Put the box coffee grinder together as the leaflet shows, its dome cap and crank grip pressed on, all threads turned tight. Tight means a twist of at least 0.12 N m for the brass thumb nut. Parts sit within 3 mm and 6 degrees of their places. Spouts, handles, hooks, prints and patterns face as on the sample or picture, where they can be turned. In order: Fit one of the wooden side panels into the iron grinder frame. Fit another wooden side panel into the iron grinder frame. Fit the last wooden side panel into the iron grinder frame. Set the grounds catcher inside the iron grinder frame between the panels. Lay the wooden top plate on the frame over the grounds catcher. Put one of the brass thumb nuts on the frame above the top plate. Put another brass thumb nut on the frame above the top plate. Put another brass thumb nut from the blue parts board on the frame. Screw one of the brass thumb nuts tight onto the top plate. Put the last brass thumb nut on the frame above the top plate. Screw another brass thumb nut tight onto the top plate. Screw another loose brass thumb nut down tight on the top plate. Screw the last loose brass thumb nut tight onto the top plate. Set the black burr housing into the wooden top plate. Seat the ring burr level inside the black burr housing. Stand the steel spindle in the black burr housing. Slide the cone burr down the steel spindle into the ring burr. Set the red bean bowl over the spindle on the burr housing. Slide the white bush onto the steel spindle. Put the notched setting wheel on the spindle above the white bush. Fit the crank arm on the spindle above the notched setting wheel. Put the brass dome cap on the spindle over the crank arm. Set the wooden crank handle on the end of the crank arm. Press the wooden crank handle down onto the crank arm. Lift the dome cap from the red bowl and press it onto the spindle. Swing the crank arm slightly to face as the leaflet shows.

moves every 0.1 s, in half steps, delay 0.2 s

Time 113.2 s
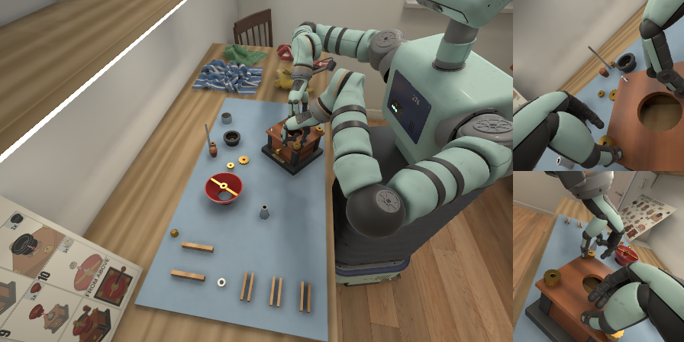C550 R536620407527593476437498423013t513526605i518552606m503553605e549596507 L527620379500600500600500504020t515485605i513440606m505464562e553592306

Rm498515506 L480500489t497495499
L476498497t499495499
L478500501t501494499
Lt502493500
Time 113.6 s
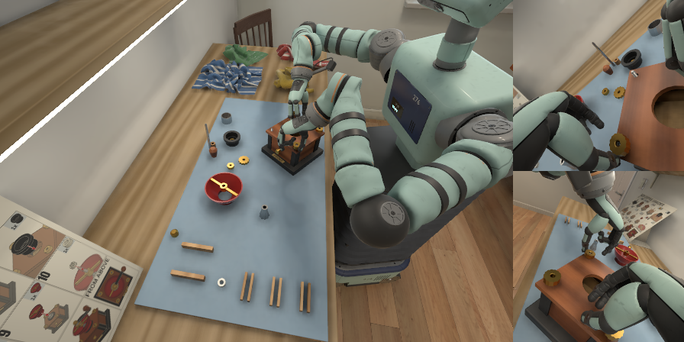C550 R536620407527593476437498423013t513526605i518552606m503552605e549596507 L525620375500600500600500504023t510487605i513440606m505464562e555595304

Lt503494500
L500498500t503497500
Lt503501500
L496498506
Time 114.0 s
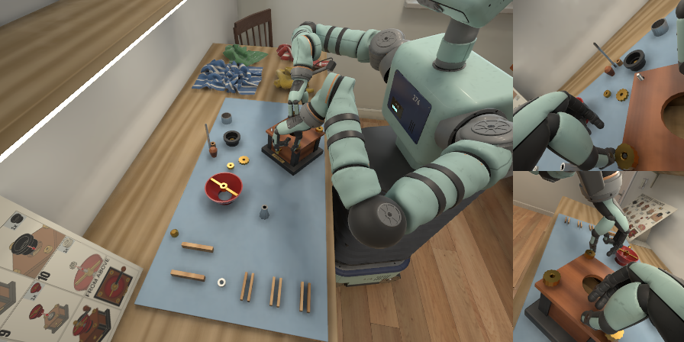C550 R536620407527593476437498423013t513526605i518552606m503552605e549596507 L521621375500600500600500504016t510481604i513440606m505464562e554596304

L491498516
L493498524
Rm499517507 L503500530t503502501
L509500524t502503501
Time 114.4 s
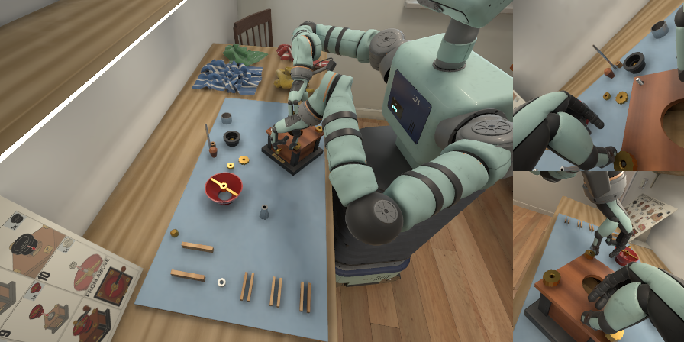C550 R536620407527593476437498423013t513526605i518552606m503551605e549596507 L520620377500600500600500504016t511480604i513440606m505464562e553596306

L508498512e494504510
Rm498517506 Lt501503501
L500500498
hold
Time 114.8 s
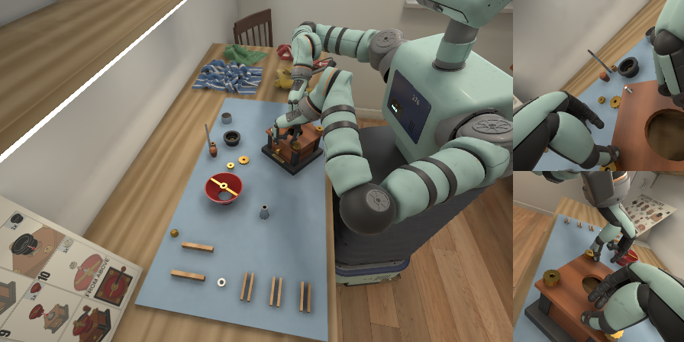C550 R536620407527593476437498423013t513526605i518552606m504552605e549596507 L521620381500600500600500504017t514482605i513440606m505464562e551595310

Rm498517506 L506500500t499502500
L518498501
L524498499t498503500
R502520500 L524500493t497506500
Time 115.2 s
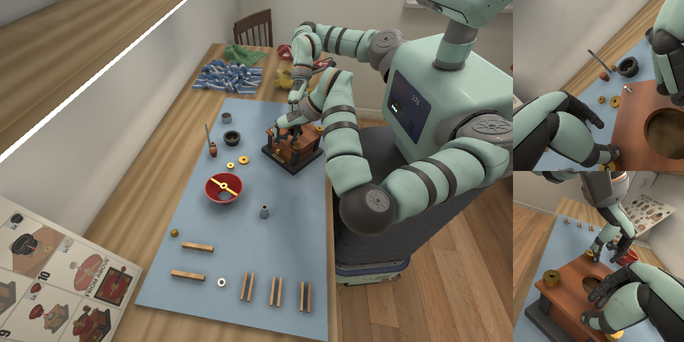C550 R536620407527593476437498423013t513526605i518552606m504552605e549596507 L522620381500600500600500504017t514481605i513440606m505464562e551595310

L518500491t496507500
Lt495508500
L504498496t494510501
Lt493511501
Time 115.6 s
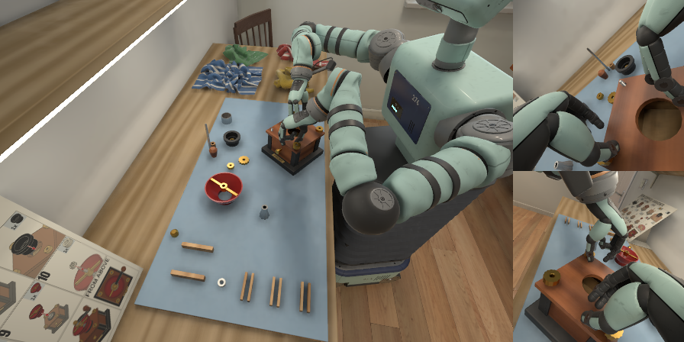C550 R536620407527593476437498423013t513526605i518552606m504552605e549596507 L526620381500600500600500504013t517477604i513440606m505464562e552593309

Rm497517506 Lt492512501
Lt491511500
Rm497517505 L504500492
L507500484t491510500
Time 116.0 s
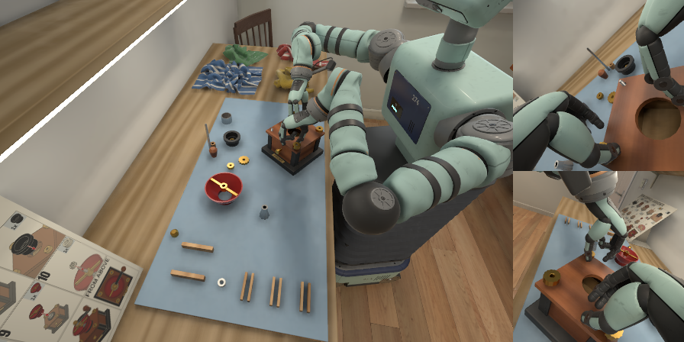C550 R536620407527593476437498423013t513526605i518552606m504552605e549596507 L526620381500600500600500504015t516480604i513440606m505464562e552592309

Rm497517505 L507498478t490509500
L501498474t488509500
L497500476t485509500
Lt483507499
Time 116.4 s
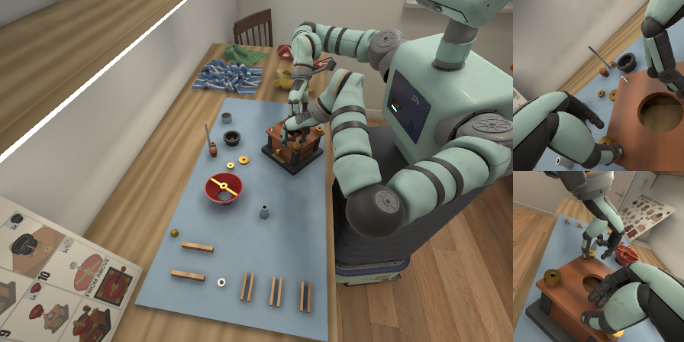C550 R536620407527593476437498423014t513526605i518552606m504554605e549596507 L527620379500600500600500505018t519482604i513440606m505464562e553592307

Rm497514506 L498500486
Lt481501498
Rm497515506 Lt501495500
Lt508493501
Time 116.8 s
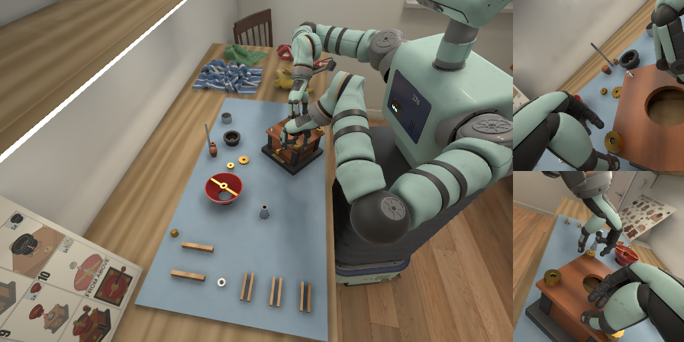C550 R536620407527593476437498423013t513526605i518552606m503552605e549596507 L527620376500600500600500505026t505490604i513440606m505464562e554593304

L500498504t510494501
L500498506t506496500
Rm498517507 L500498504
Lt503497500
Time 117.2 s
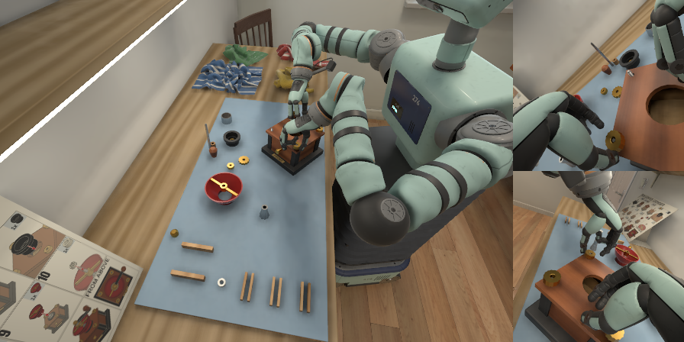C550 R536620407527593476437498423013t513526605i518552606m503552605e549596507 L527620376500600500600500504020t510484605i513440606m505464562e554593304

Rm498518507 Lt504497500
hold
Lt505496500
Rm499518507 L502498500
Rm499518506 L508498498t504497500i500503500e502506498
L512498510t502494499i500506499
L515498522t502487497i501513497m500499498
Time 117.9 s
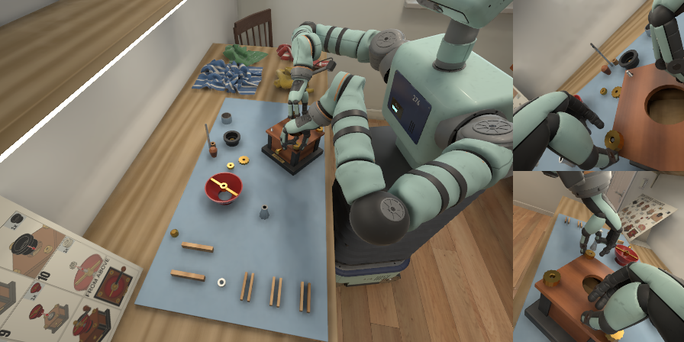C550 R536620407527593476437498423013t513526605i518552606m503552605e549596507 L527620376500600500600500504019t510483605i513440606m505464562e554593304

Rm498519506 L511498518t502499500i500501500m500499501
Lm500500501
Lt504503501i499495501
Lt501500500i499501500
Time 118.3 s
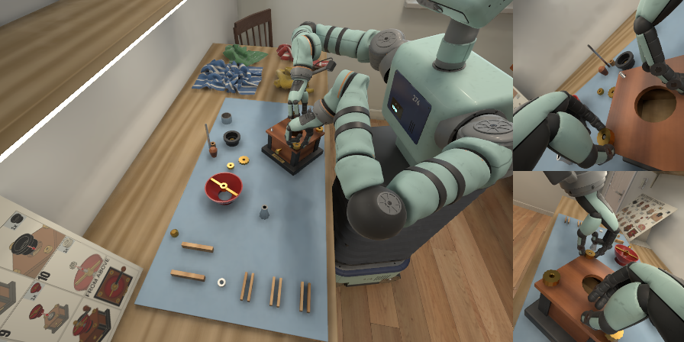C550 R536620407527593476437498423013t513526605i518552606m504552605e549596507 L529620379500600500600500504009t510477604i513446605m505463561e553591306

Lt500495500i500505500
hold
Li501505500
Lt500497499i501504499
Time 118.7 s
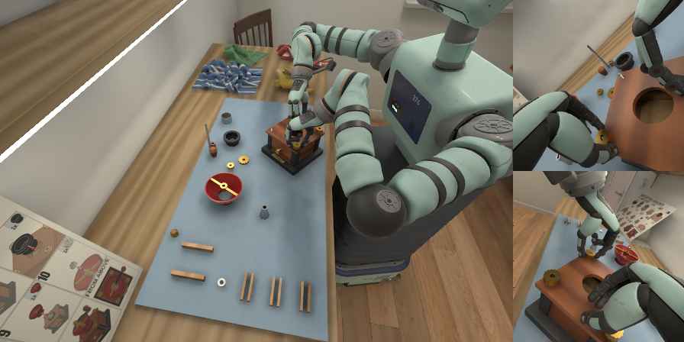C550 R536620407527593476437498423013t513526605i518552606m504552605e549596507 L530620379500600500600500504011t513478604i512444605m505464562e553591307

Lt501489497i502513496m500500498
Lt501481493i503520492m500500497
Lt502478492i504522491
L500498500500506500500t502478492i504522491m500500497
L500498500500538500500
L500498498500574500500m500500497e529610479
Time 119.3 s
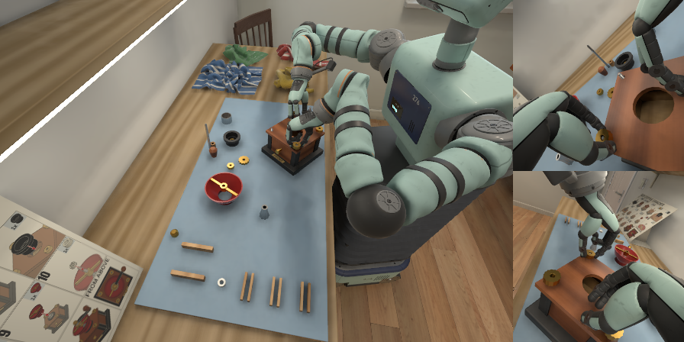C550 R536620407527593476437498423013t513526605i518552606m504552605e549596507 L530620379500600500600500504007t513475604i513447605m505464560e553591307

L498498498500592500500
Rm497518506 L498500496500590500500e534600497
L498498496500558502500t497479492i504521491m500500497
L498498498500522502500t493486495i503516494
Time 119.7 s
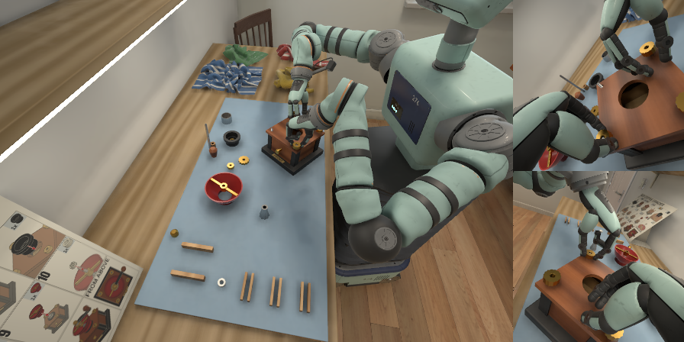C550 R536620407527593476437498423013t513526605i518552606m504552605e549596507 L530620379501600500591499458005t517473604i513449605m505463557e558610303

Lt489490496i502513495
Lt490488495i503515494m500499498
Lt495489496i502513495m500499499
Lt497495499i501505499
Rm498517506 Lt501500500i500499500m500501501
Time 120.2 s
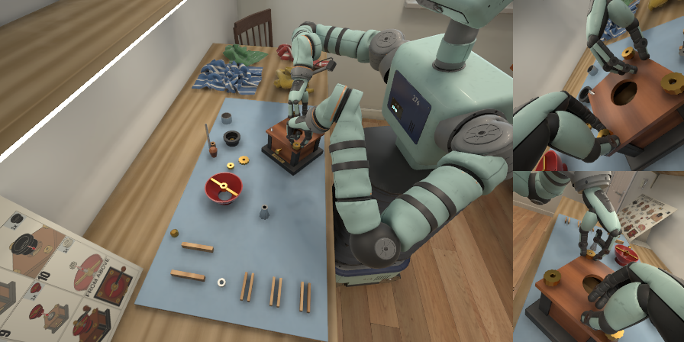C550 R536620407527593476437498423013t513526605i518552606m503552605e549596507 L529620379500600500577500436004t521473604i513449605m505463554e561617303

Lt500501500i500499500
Lt499502500i500498500
Lt498502500i500498500
Lt497505500i500495500m500500501
Lt494509501i500493500m500500503
Lt492509501m500500505
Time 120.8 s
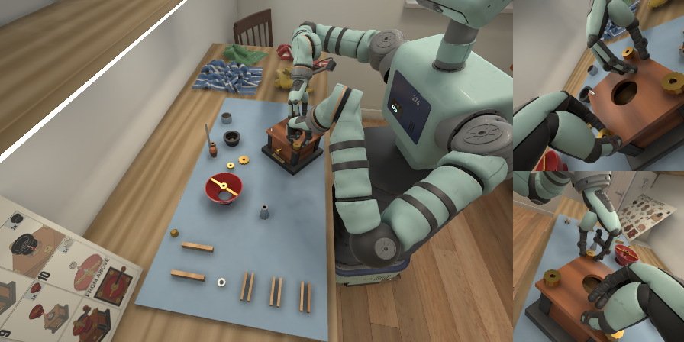C550 R536620407527593476437498423013t513526605i518552606m503552605e549596507 L529620379500600500577500436008t522475604i513446605m506464554e561617303

Lt494504500m500500505
Lt496501500m500500505
hold
hold
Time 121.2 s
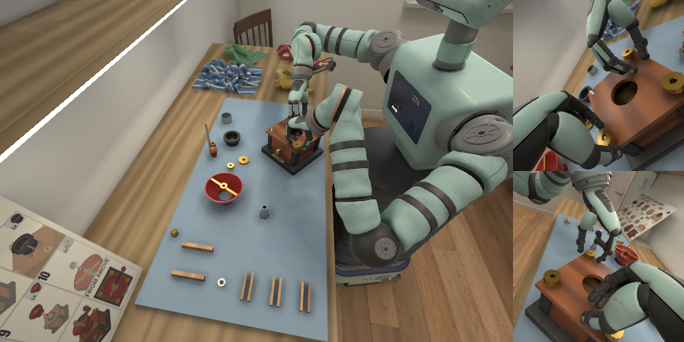C550 R536620407527593476437498423013t513526605i518552606m503552605e549596507 L529620379500600500577500436019t516483605i513440605m506464558e561617303

Lm500500501
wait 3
Rm499517507
L500500498
Rm499517506 L500500496
hold
hold
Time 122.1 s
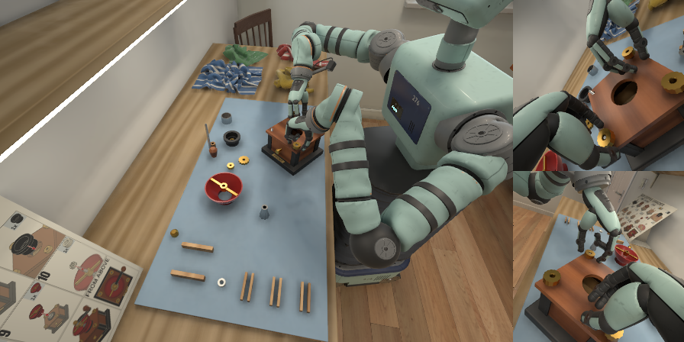C550 R536620407527593476437498423013t513526605i518552606m504552605e549596507 L529620379500600500577500436019t513483605i513439605m506464562e561617303

Rm498518506
hold
Le501476484
Le501446468
Rm497518506 Le503432464
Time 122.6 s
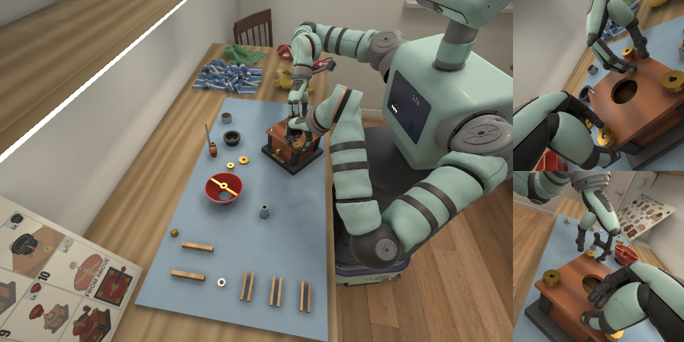C550 R536620407527593476437498423013t513526605i518552606m504552605e549596507 L529620378500600500577500436019t513483605i513439605m506464562e561617303

Le505428466
Le505442476
hold
hold
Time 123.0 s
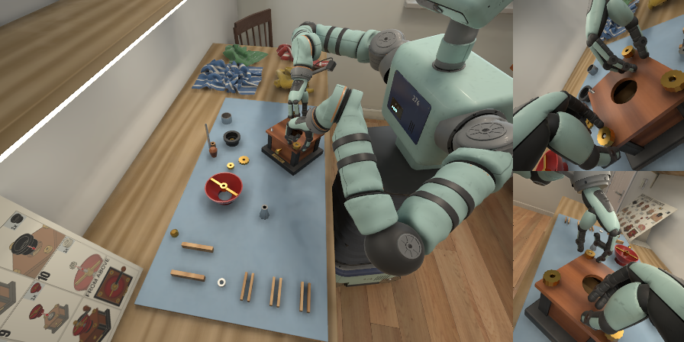C550 R536620407527593476437498423013t513526605i518552606m503552605e549596507 L529620378500600500577500436019t513483605i513439605m506464562e561603296

L498500500512494490500
L498500498521486481500
Rm498518506 L498500496525484481500
L496500496525484483500
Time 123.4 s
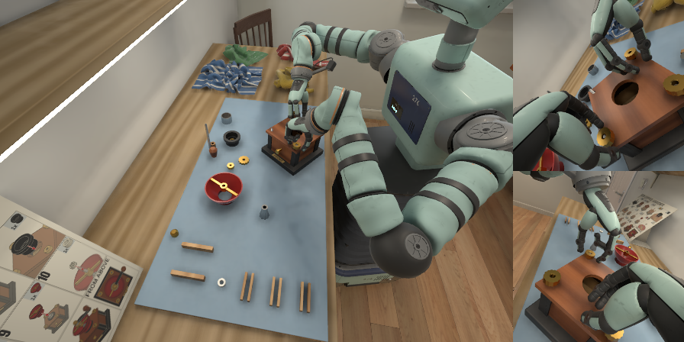C550 R536620407527593476437498423013t513526605i518552606m503552605e549596507 L529620378503600503578500438019t513483605i513439605m506464562e562600294

L496500494526482485500
L498500494526482485500
Rm498519506 L500502496526484485500
L498502496528484485500
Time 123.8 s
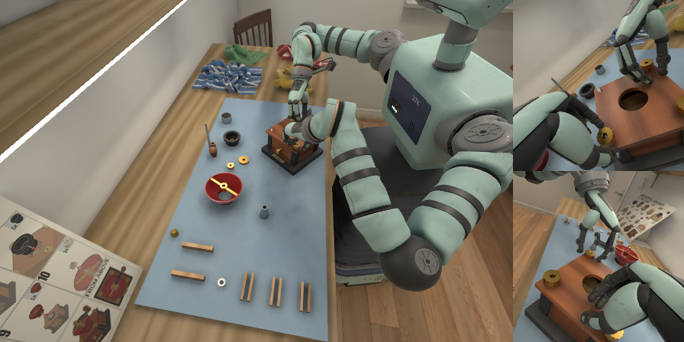C550 R536620407527593476437498423013t513526605i518552606m503552605e549596507 L529620378515595526587500450019t513483605i513439605m506464562e567605290

L498502496528482487500
L500502496528482489500
L500502496528484489500
L500502496528484489500
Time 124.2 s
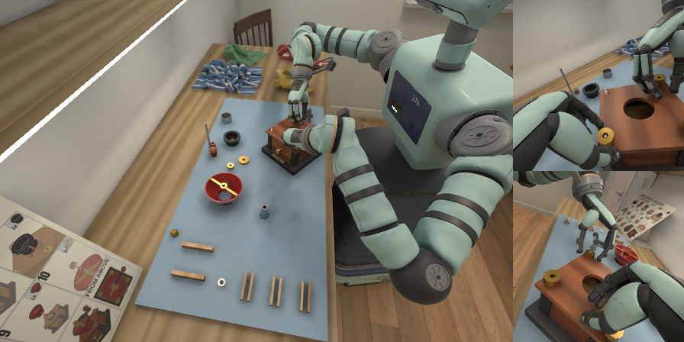C550 R536620407527593476437498423013t513526605i518552606m503552605e549596507 L529620378520586548592500462019t513483605i513439605m506464562e572610287

L500502496528482491500
L500504496528482493500
L502504498530484493500e538548501
L502502498528484495500
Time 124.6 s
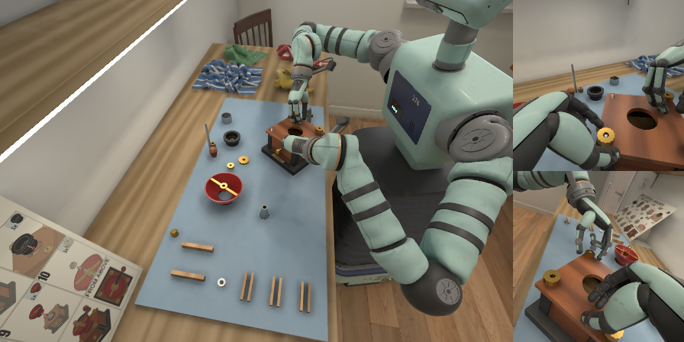C550 R536620407527593476437498423013t513526605i518552606m503552605e549596507 L529621378518572567597500474019t513483605i513439605m506464562e579617284

L500500498516490497500
hold
hold
hold
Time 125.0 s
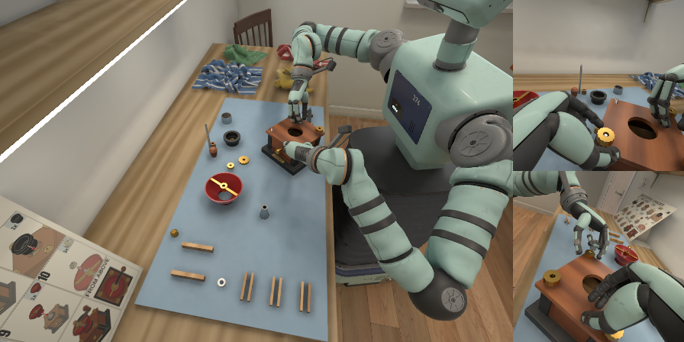C550 R536620407527593476437498423013t513526605i518552606m503552605e549596507 L529621377513560579599501483019t513483605i513439605m506464562e586625284

Lt500497500i500503500
L500500502t499495499i500504499
Lt501483496i502517496m500500499
Rm498520506 Lt500496500i500504500m500499501
L498498500t500501501i500498501
Lt500497499i500503499m500499500
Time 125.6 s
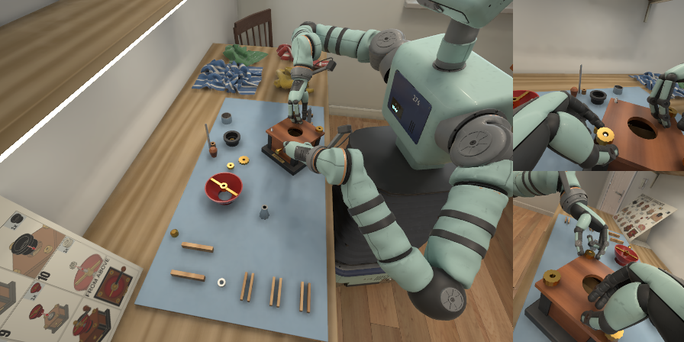C550 R536620407527593476437498423013t513526605i518552606m503552605e549596507 L530621378513560579599500483012t513479604i513445604m506464562e586626284

Lt501492498i501508498m500500498
L498500500500502500500t501491498i501509498m500500497
L498500500500516500500t500491498i501508498
L496498500500530500500t500489498i501509498m500500498
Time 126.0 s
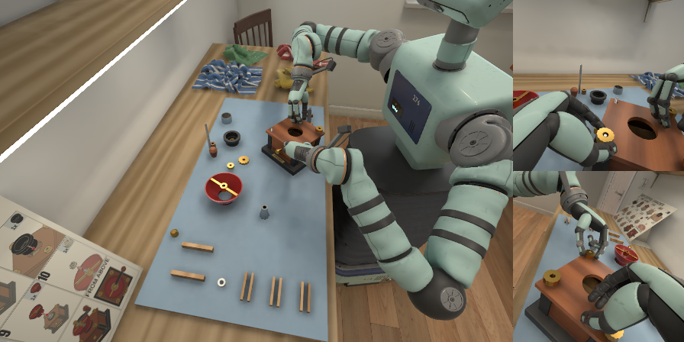C550 R536620407527593476437498423013t513526605i518552606m503552605e549596507 L529621378514560579598500483009t513476604i513446604m506463561e586626284

L494498500500536500500t500489497i501511497m500500498
L494498502500538500500t500487496i502512496e473500519
L494498502500538500500t500485496i502514496
L494498500500538500500t499484495i502514496
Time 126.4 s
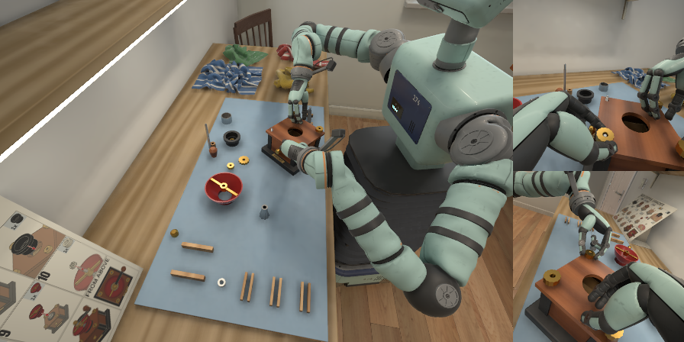C550 R536620407527593476437498423013t513526605i518552606m503553605e549596507 L529621378531560574592501461008t514476604i513447605m506463558e583624285

L494498500500538498500t499482494i502514495m500500499
L496498502500536500500t499481493i503515494
L498498502500522500500t499479493i503517494m500500498
Lt499478492i503518493
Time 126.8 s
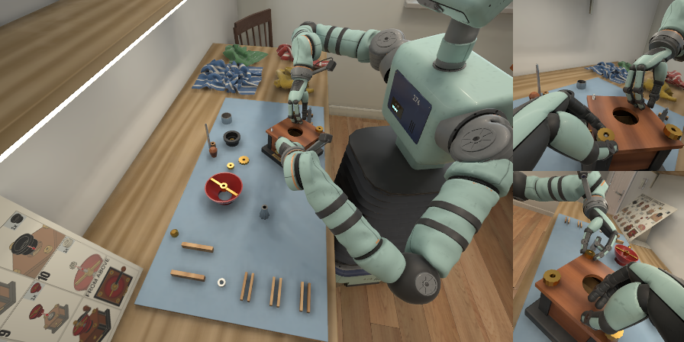C550 R536620407527593476437498423013t513526605i518552606m503552605e549596507 L529621378551560562578500437008t515476605i513448605m506463557e576623290

Lt499477491
Lt499476491i504520493
Lt499476490i504521492
Lt499475490i501522491
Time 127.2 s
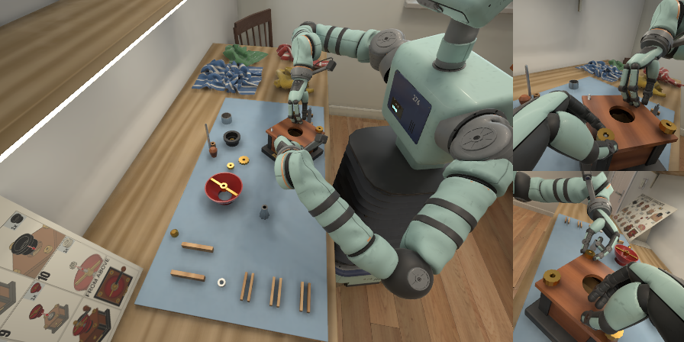C550 R536620407527593476437498423013t513526605i518552606m504552605e549596507 L529621378554560559574500432007t515475605i513448604m506463556e574623292

Rm498520506 L500498500500500500500t499473489i497522490
Lt500473488i502523489
Lt500472488i501524488
Lt500471487i502525487m500500499
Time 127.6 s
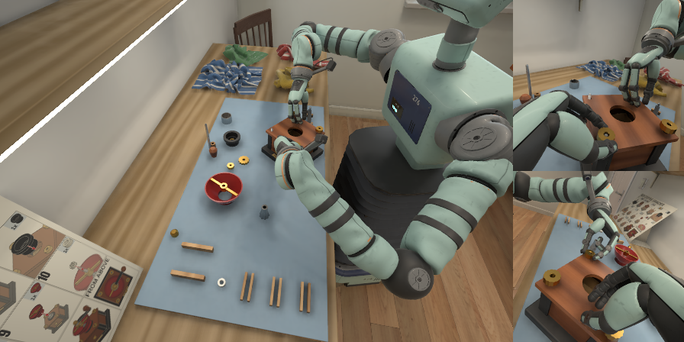C550 R536620407527593476437498423013t513526605i518552606m504552605e549596507 L529621378554560559574500433007t515475605i516448605m506463556e574623292

Lt500474489i502523489
Lt500489497i501510497
Lt500500499i500499500m500500501
Lt500501500i500499500m500500501
Lt499501500i500498500
Lt499501500i500498500
Lt499504499i500496500
